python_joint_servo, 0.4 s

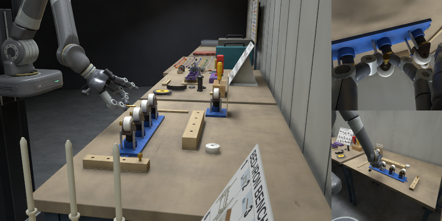R joints -3 22 -26 137 91 49 144, 566 -33 107, 60 34 -72, -12 93 34, 8, tips 0 -18 175, 30 102 174, 0 13 177, -30 95 176. Torso joints 767. Base. Camera 1143 -1265 443, -30 92 -26, 95 31 -1
arm.servo_j([-0.058, 0.387, -0.449, 2.385, 1.592, 0.848, 2.507])
arm.gripper.move(0.008)
arm.move_thumb(0.000, -0.018, 0.175)
arm.move_index(0.030, 0.102, 0.174)
arm.move_middle(0.000, 0.013, 0.177)
arm.move_ring(-0.030, 0.095, 0.176)
torso.move(0.767)
base.move(0.000, 0.000, 0.000)

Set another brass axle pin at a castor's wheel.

arm.servo_j([-0.066, 0.392, -0.447, 2.379, 1.622, 0.841, 2.497])
arm.gripper.move(0.000)
arm.move_thumb(0.000, 0.001, 0.167)
arm.move_index(0.030, 0.108, 0.170)
arm.move_middle(0.000, -0.016, 0.162)
